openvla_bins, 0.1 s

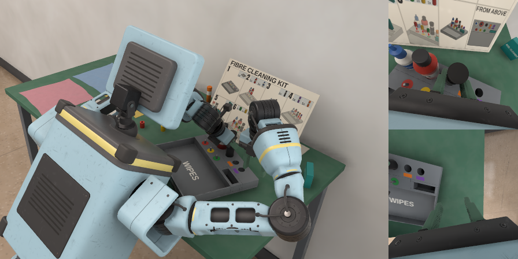R 188 122 1214, -5 83 56, 77 39 -50, 52. L 137 53 1425, 48 44 76, 59 48 -65, 29. Base. Camera 920, 6 -83 -56

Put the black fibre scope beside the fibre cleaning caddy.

128 128 128 128 128 128 120 128 130 129 128 128 128 0 128 128 128
